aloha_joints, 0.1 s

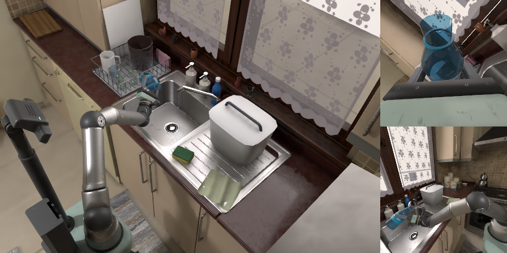R joints -60 50 -36 95 7 -69 -110, 663 442 173, 75 57 34, 61 -39 -68, 74. Torso joints 449. Camera -153 -672 1363, 47 47 -75, 73 -68 4
[-1.039, 0.873, -0.624, 1.666, 0.122, -1.201, -1.918, 0.68, 0.449]

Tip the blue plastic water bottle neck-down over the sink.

[-1.058, 0.805, -0.688, 1.774, 0.020, -1.170, -1.958, 0.59, 0.449]
